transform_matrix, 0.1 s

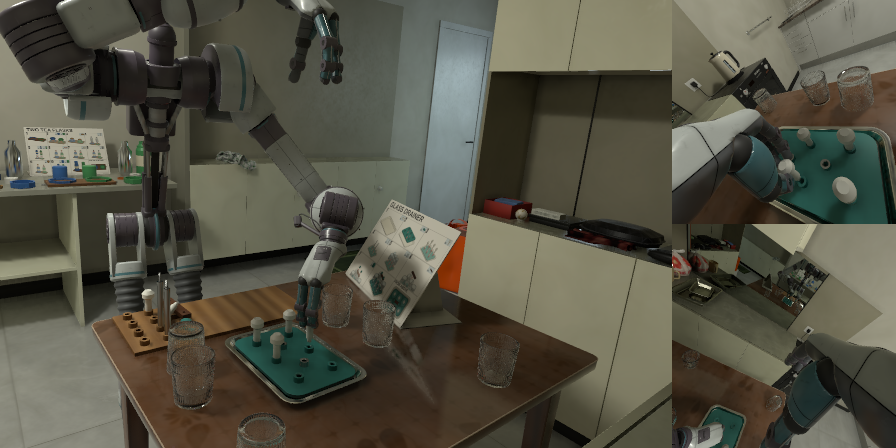R 683 123 620, 0 0 -100, 100 0 0, 119, tips 21 -14 152, 30 130 154, 6 130 155. L 633 182 105, 0 -1 -100, -72 69 -1, 20, tips 21 -38 153, 34 -79 154, 9 -78 154. Base. Camera 1494 -330 572, -81 53 -24, 53 85 7
right matrix: 0.000 1.000 0.001 0.683 1.000 0.000 0.000 0.123 0.000 0.001 -1.000 0.620; gripper: 0.119; thumb: 0.021 -0.014 0.152; index: 0.030 0.130 0.154; middle: 0.006 0.130 0.155
left matrix: -0.694 -0.720 0.000 0.633 -0.720 0.694 -0.010 0.182 0.008 -0.007 -1.000 0.105; gripper: 0.020; thumb: 0.021 -0.038 0.153; index: 0.034 -0.079 0.154; middle: 0.009 -0.078 0.154
base: 0.000 0.000 0.000

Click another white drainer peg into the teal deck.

right matrix: 0.000 1.000 0.001 0.683 1.000 0.000 0.000 0.123 0.000 0.001 -1.000 0.621
left matrix: -0.694 -0.720 0.010 0.631 -0.720 0.694 -0.024 0.184 0.010 -0.024 -1.000 0.100; gripper: 0.005; thumb: 0.023 -0.050 0.150; index: 0.032 -0.070 0.152; middle: 0.009 -0.073 0.153
